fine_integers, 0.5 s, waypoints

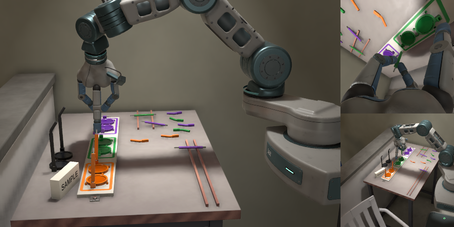R 574 -324 115, -4 -34 -94, 99 -14 1, 6, tips 0 -13 158, 116 0 145, 0 12 158, -116 0 145. Base. Camera 658 936 494, -22 -93 -31, -97 23 0
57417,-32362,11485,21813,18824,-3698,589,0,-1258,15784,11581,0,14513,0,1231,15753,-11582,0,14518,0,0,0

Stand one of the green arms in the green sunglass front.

57417,-32362,10085,21772,18957,-4471,75,0,-1019,15706,11575,0,14519,0,929,15590,-11579,0,14471,2,0,0
